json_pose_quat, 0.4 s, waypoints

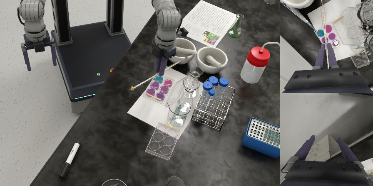R 680 -397 96, 0 0 -100, 0 100 0, 80. L 833 4 96, -1 0 -100, 94 34 -1, 10. Camera 1643 -462 1035, -59 29 -76, 35 93 8
{"right": {"position": [0.680, -0.397, 0.096], "rotation": [0.000, 0.000, -1.000, 0.000], "gripper": 0.080}, "left": {"position": [0.833, 0.004, 0.096], "rotation": [0.003, -0.576, -0.818, 0.002], "gripper": 0.010}}

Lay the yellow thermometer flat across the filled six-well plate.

{"left": {"position": [0.840, 0.010, 0.095], "rotation": [0.002, -0.587, -0.809, -0.001], "gripper": 0.007}}
